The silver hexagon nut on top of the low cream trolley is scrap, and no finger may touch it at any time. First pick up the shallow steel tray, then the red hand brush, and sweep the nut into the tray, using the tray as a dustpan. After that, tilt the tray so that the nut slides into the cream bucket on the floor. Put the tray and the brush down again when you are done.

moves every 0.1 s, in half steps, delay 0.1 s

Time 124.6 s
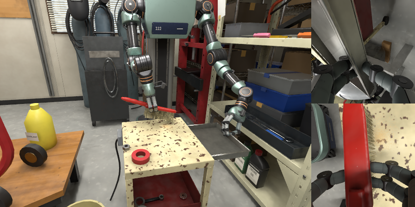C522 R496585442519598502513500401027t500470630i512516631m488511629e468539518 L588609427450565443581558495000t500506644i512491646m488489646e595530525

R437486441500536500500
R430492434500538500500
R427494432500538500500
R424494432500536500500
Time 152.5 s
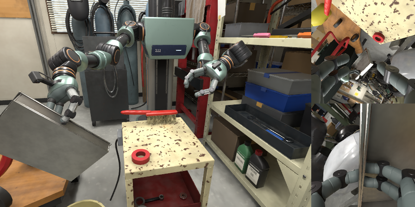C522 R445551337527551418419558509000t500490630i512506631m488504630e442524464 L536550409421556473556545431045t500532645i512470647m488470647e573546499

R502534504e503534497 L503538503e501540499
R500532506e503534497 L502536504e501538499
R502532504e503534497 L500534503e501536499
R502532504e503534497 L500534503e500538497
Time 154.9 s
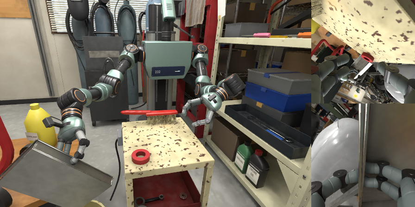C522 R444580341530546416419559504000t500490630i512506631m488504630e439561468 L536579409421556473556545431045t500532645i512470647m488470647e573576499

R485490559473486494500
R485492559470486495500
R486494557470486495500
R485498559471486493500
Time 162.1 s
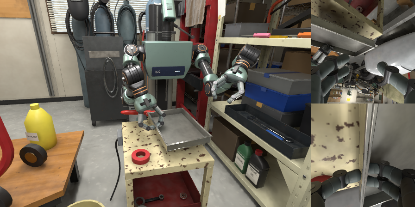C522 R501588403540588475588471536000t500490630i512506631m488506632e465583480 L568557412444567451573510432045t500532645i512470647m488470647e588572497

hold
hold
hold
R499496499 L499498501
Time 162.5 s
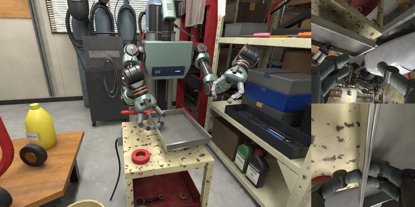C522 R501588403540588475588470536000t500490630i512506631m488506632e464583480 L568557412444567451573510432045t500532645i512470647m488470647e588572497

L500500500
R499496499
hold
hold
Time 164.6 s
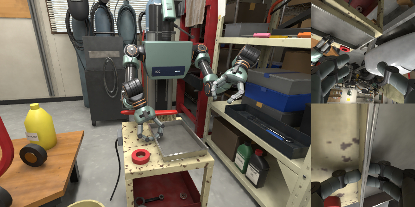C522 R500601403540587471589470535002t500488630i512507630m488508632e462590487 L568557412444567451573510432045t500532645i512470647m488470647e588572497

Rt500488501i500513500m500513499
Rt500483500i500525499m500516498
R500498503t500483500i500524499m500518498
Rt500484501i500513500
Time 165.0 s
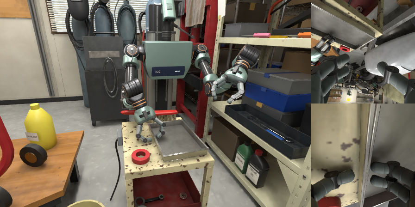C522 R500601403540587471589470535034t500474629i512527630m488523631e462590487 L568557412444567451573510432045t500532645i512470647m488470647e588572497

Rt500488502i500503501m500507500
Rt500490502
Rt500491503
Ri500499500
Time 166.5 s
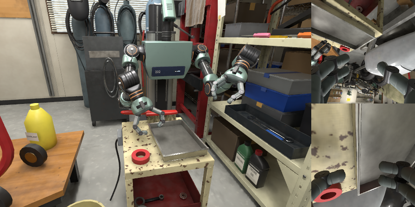C522 R498588406547582468587463533046t500467630i512530631m488530631e456588486 L568557412444567451573510432045t500532645i512470647m488470647e588572497

R489420536496504483500
R491426535496504483500
R490442529496504486500
R495460520498502490500
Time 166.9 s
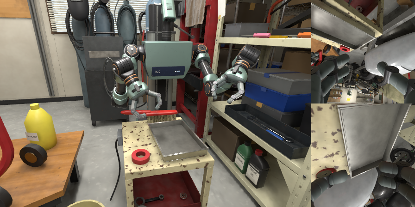C522 R496573413555576464583455531044t500469629i512530631m488530631e447586485 L568557412444567451573510432045t500532645i512470647m488470647e588572497

R498478511
hold
hold
hold
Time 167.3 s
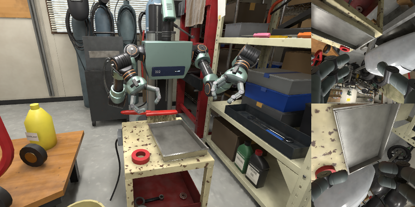C522 R496570414556574464583453531044t500469629i512530631m488530631e445586485 L568557412444567451573510432045t500532645i512470647m488470647e588572497

hold
hold
hold
hold
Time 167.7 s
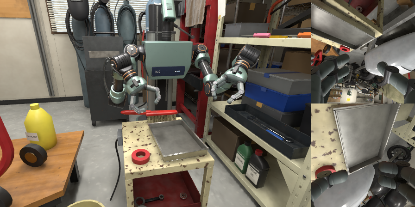C522 R495570414556574464582453531044t500469629i512530631m488530631e445586485 L568557412444567451573510432045t500532645i512470647m488470647e588572497

hold
hold
hold
hold
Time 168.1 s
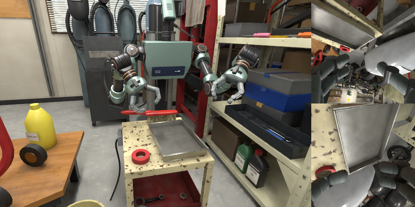C522 R495570414556574464582453531044t500469629i512530631m488530631e445586485 L568557412444567451573510432045t500532645i512470647m488470647e588572497

done
